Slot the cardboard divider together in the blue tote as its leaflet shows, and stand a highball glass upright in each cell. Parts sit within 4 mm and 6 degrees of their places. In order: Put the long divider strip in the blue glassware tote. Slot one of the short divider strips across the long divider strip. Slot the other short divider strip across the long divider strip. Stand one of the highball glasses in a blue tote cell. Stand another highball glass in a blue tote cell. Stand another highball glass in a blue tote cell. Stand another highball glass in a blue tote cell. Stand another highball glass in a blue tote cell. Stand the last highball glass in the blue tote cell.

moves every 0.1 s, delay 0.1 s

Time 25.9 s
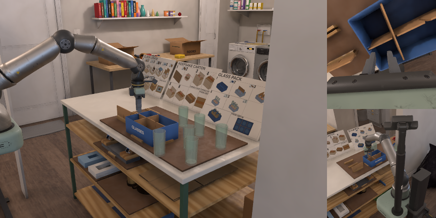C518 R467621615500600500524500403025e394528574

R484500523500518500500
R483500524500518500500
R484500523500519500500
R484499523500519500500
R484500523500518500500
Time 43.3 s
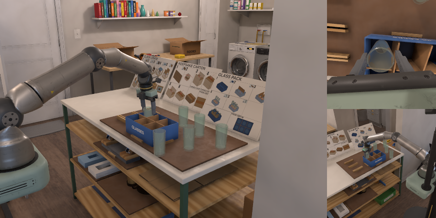C518 R480626621508599509574500433064e430543542

hold
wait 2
R500487500
R502475500501500499500
R512470502505501495500
R526473504509501491505
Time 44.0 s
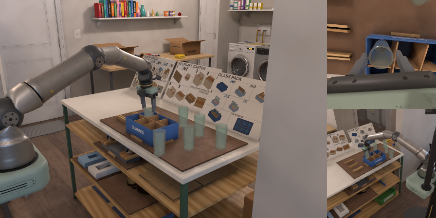C518 R481620621509599509574500433064e430540541

R542481506511501489500
R551491506512502489503
R556497507512502488500
R557497507512501488503
R556496508513501488500
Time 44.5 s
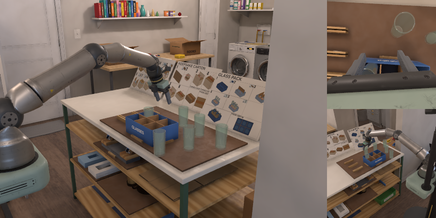C518 R504612625528592528572499431072e434540537

R554497507512502488500
R539503505510501490500
R523510504508501492500
R510508502505501495500
hold
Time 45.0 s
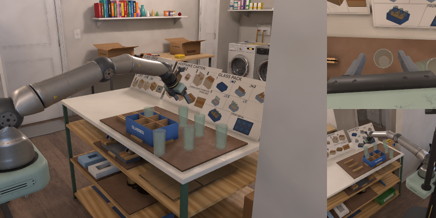C518 R527612628545578544570500429075e441552536

R501500500
hold
hold
hold
hold
R499512501
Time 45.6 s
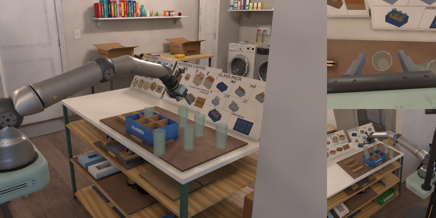C518 R528613628546576545570500429075e441552536

R499523501
R499526501500499500500
R500522500
R500516500
R500510500
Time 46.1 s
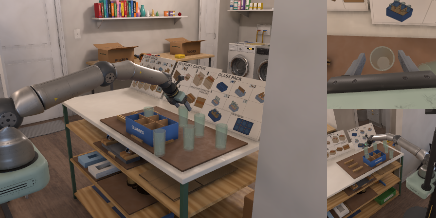C518 R527623628546576546571500429075e442557537

hold
hold
R501500500
R500500500500500500469
hold
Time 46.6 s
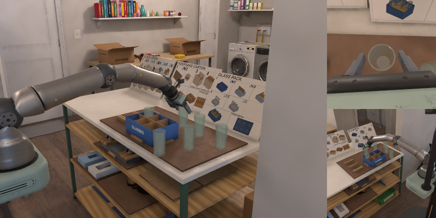C518 R528626628546576546571500429075e442558537

hold
hold
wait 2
R500489500
R500477500
R496465497
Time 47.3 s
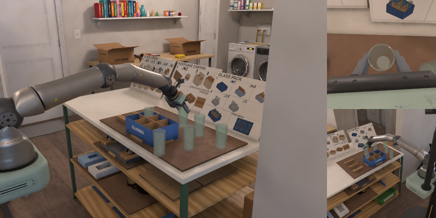C518 R527626628545577545571500429053e442557537

R490458494500499500500e498462487
R482459489e494452482
R475465484500499501500e486446480
R467473480500498501500
R463480477
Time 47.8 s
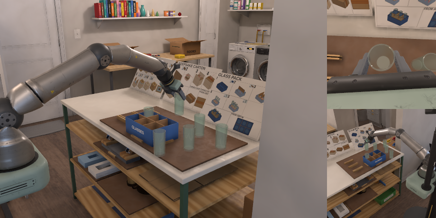C518 R520605624545576546572500430053e438535530

R462485476500499500500
R461487477
R462492477499499500500
R466499479
R478509487500499501500
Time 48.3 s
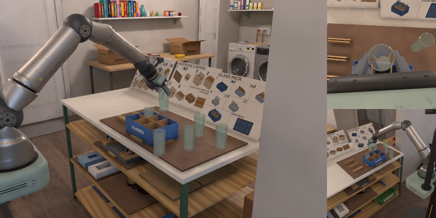C518 R499596611544576547573500432053e424510519

R490515494500499501500
R498512499
hold
hold
hold
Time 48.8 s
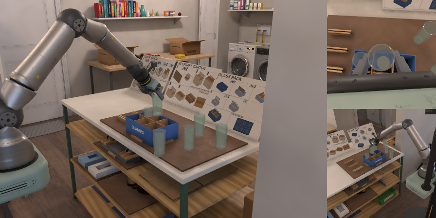C518 R493601607543577548574500433053e421508519

hold
hold
R499512500
R499526500
R500535500
R500537500
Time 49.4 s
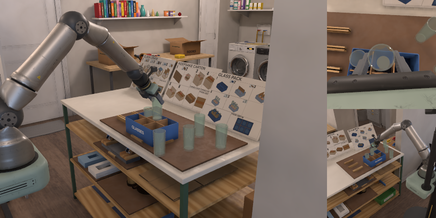C518 R493609607543577548574500433053e422510521

R500535500
R500530499
R499519499
R500510499
R500505500
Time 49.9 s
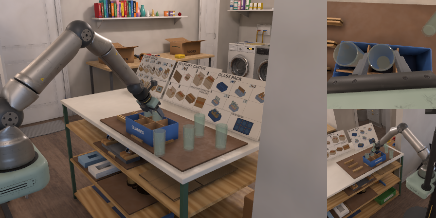C518 R493624607543577548574500433053e424518529

R500503500500500500511
hold
hold
hold
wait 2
R500488500
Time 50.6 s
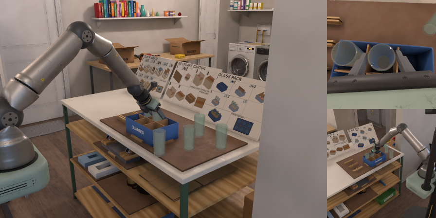C518 R493625607543577548574500433064e424518529

R501475500
R508465498499502501500
R519464496498505502503
R533476493498505502500
R545490490498505502503
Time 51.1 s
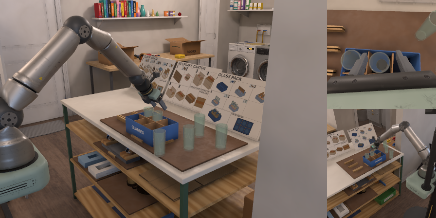C518 R497612606544578545572500430067e424513523

R552499489498505502500
R552501489499505502503
R552501489499505501500
R552501489498505501500
R551501490498505502500
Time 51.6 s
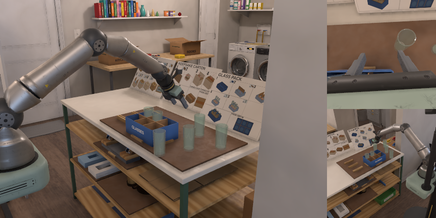C518 R524610600545581538565500424073e439526520

R548502491499505502503
R535508492499504501500
R519512496499503500500
R508508499
hold
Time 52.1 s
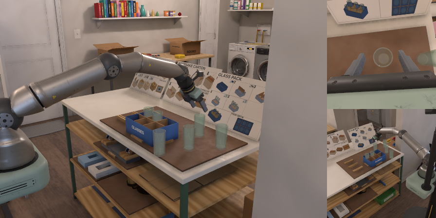C518 R545612596544584532559500419076e449547522

hold
hold
hold
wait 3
R500499501
hold
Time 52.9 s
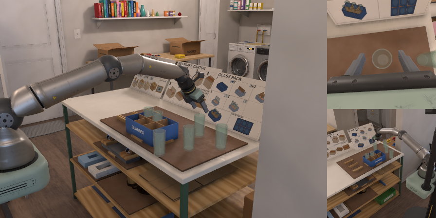C518 R546614596545583532558500419076e449548522

hold
hold
R500513499500501500500
R500524499
R500527500
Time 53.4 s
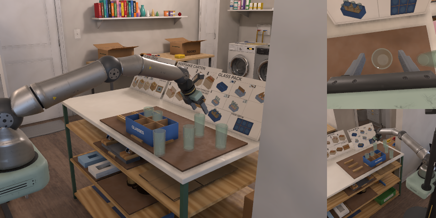C518 R546615596545583532558500418076e450549523

R500522501
R499516500
R500510500
R500504500
hold
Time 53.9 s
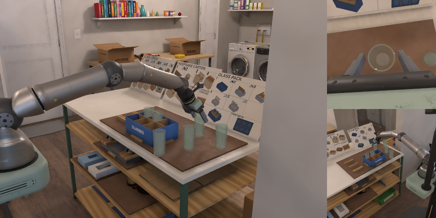C518 R546626596546583532557500418076e451553523

hold
R500500499500500501468
hold
hold
hold
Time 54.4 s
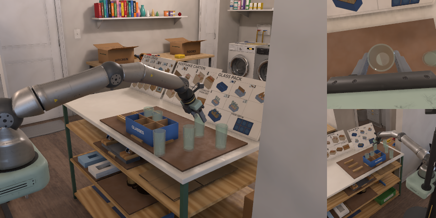C518 R546626596545584532557500418055e451554523

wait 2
R500489501
R499477500
R495464500501499499500
R488458498500497500500
R478459497500497500500
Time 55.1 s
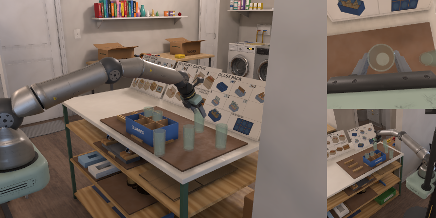C518 R545618596545583532558500418055e449548522

R470465496500498500500e484452485
R462473495500498500500
R457480495500497500500
R454484495
R454487495500498501500
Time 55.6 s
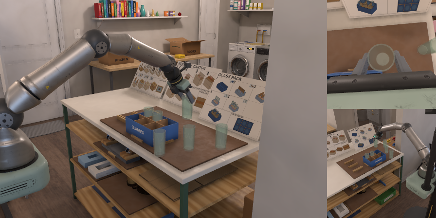C518 R530601594544583534562500421055e439522515

R456492494500497501500
R460499495499497501500
R474509497
R489515499500499500500
R497511500
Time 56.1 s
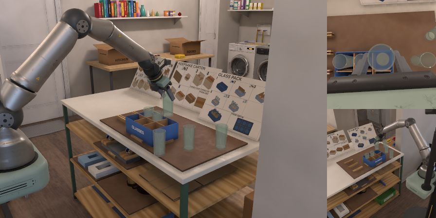C518 R506597591542583536565500424055e427508511

R499503500
hold
hold
R500513499
R500526499
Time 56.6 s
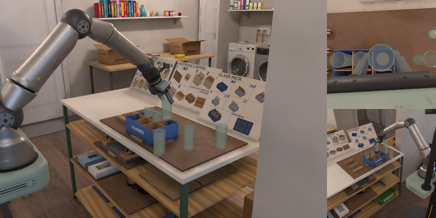C518 R505601591542583536566500425055e427508512

R501535499
R500537499
R500535499
R500529500
R500519499
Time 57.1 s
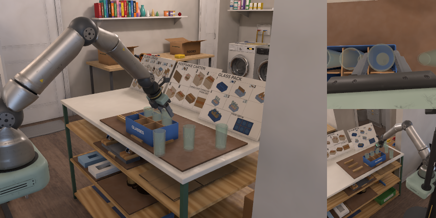C518 R505619591542583537566500425055e431515518

R499511500
R499506500
R500503500500500500510
R500501500500500500509
hold
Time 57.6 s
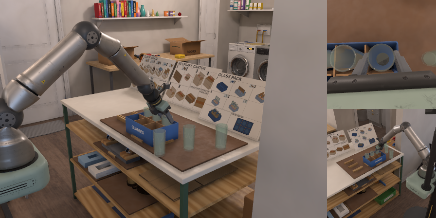C518 R505625591542583537566500425055e432518520

hold
hold
hold
R500488499
R501475498499500501500
R503467494496502505500
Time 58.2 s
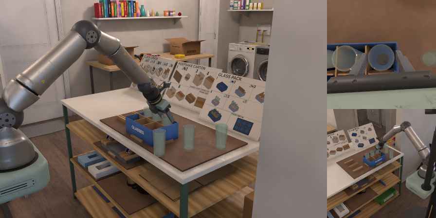C518 R505622591542583536566500425064e432517520

R507467489493505510504
R516477476492506513500
R525490465491506514504
R531499459491506514500
R531501459491506513503
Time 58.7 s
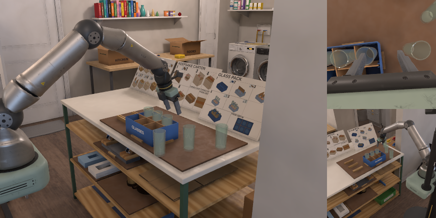C518 R514610578526594520558502419072e436516511

R531501458491506513500
R529502460491506512500
R521509471492505510500
R510513484494504508500
R504510493497503505500
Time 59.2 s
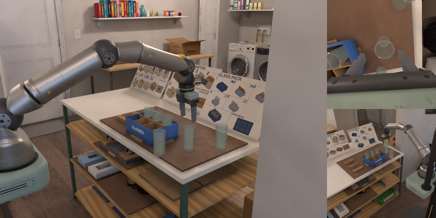C518 R528613559506600504549500413075e449533509

hold
hold
hold
hold
hold
R500511500
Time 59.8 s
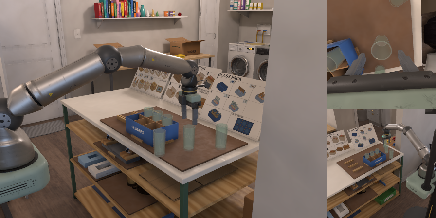C518 R529614558503600502547500412075e452538510

R500522500499500499500
R500526500
R500522501
R500516500
R500510500
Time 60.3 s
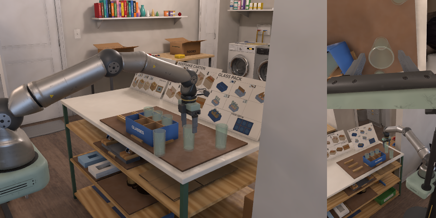C518 R529625558504600501547499412075e453541511

R500504500
hold
R500500500500500500469
hold
hold
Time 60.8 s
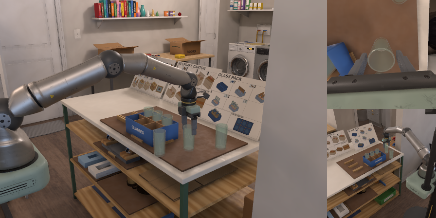C518 R529627558504600501547499412053e453542511

hold
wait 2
R500488500500499500500
R500475501
R497461502501498500500
R494454505500496500500
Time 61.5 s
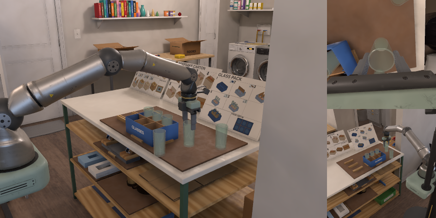C518 R528620558504600501548499413053e452540511

R488452510500495500500e490479498
R481457516500494500500
R474465520500495500500
R468472526500495501500
R464481529500495501500
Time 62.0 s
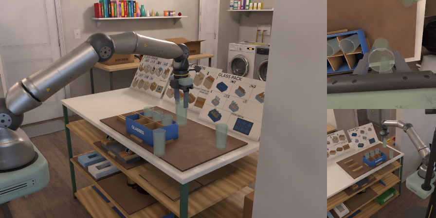C518 R518597566503600502557500418053e446528511

R462489531500495500500
R461494531500496500500
R460497531500496500500
R461498531500496500500
R461497532500496500500
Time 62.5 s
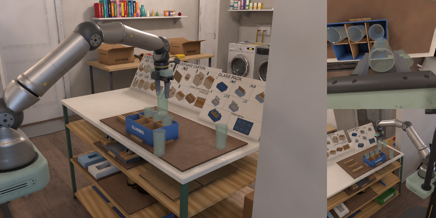C518 R497592583503600502564499423053e435518516

R460497532500496501500
R460498532500496501500
R461498531500496500500
R461500531500496500500
R464509528500496500500
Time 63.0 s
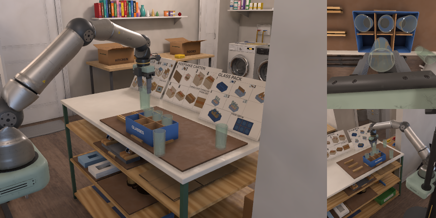C518 R475591600503600502569499428053e426515524

R471520524500495500500e495507512
R483524515500496500500
R493522505500498500500
R498513501
R500503500501499500500
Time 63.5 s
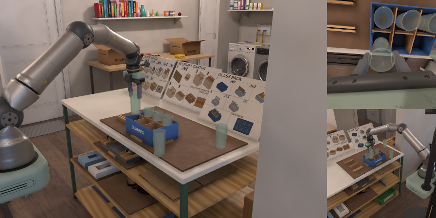C518 R464602609503600502574499432053e423518530

hold
hold
R500512499
R500525499
R501534499
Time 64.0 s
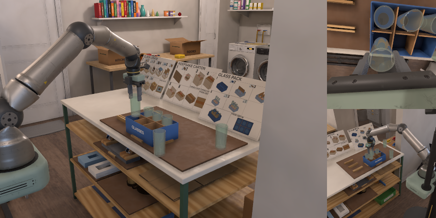C518 R464606609503600503574500433053e424519530

R500537499
R500534500
R500528500
R500519500
R500511500
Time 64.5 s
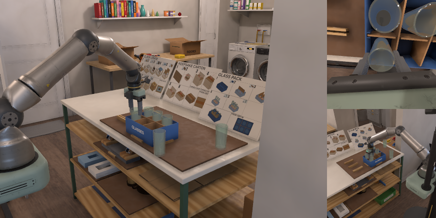C518 R464624609503600502574500433053e427525534

R500505500
R500502499500500500511
hold
R500501500
hold
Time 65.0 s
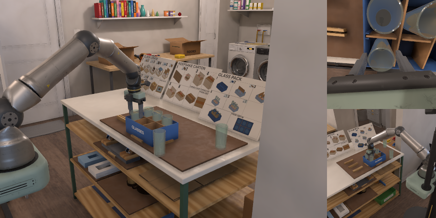C518 R464626609503600503574500433064e427527534

hold
hold
R500488500
R502476499
R511470495501502498500
R522473490503504496503
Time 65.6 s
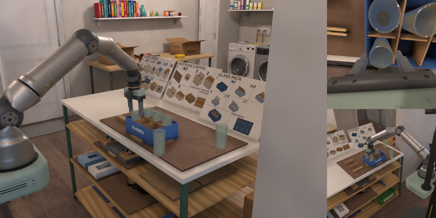C518 R465621608503600503574500433064e426525533

R535483484504505494500
R544493479504505494500
R547499478504505495500
R547499478504505494500
R547499478504505494500
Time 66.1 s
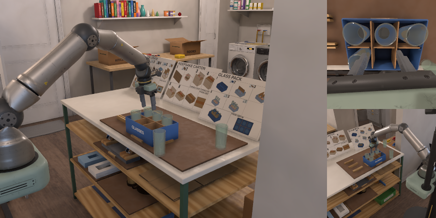C518 R484613600513599509568498427067e430520525

R547499478504505494503
R547498478504505494500e516505485
R547498478504505494500
R547499477505505494500
R547499478505505494500
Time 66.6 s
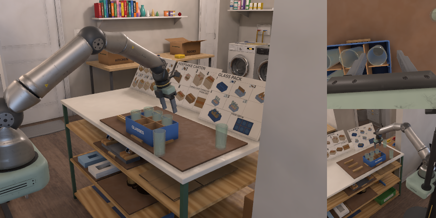C518 R510612587525596514560497420070e438523518

R547498477504505494500
R547499477504505494503
R547498478504505494500
R547498477504505494503
R547498477504505494500
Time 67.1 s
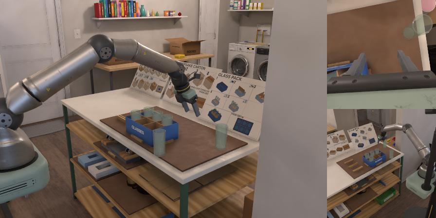C518 R537611575536591519552497415073e446530512

R547498478504505494500
R546498478504505494500
R543500479504505494500
R531506485504504495500
R518512492503503496500
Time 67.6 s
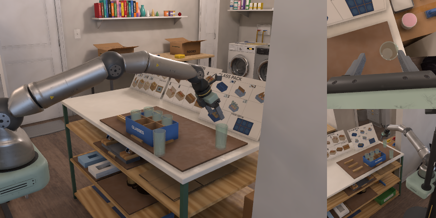C518 R562610563548585522543499410074e456545508

R507508497
hold
R500500500500500499500
hold
hold
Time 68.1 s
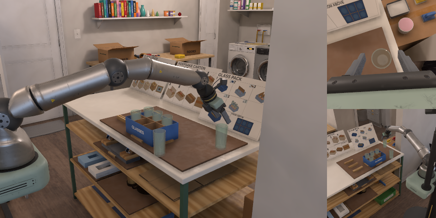C518 R567613561551583523541500409074e457548507

R500511502
R500522503
R501526503
R500522501
R500517500
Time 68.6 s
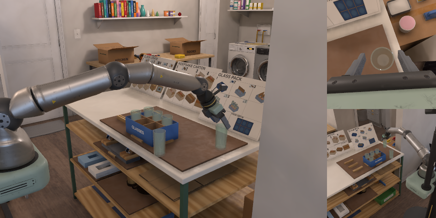C518 R567621562552583523541500409074e458553508

R500510500
hold
R500501499
hold
R500500500500500500470
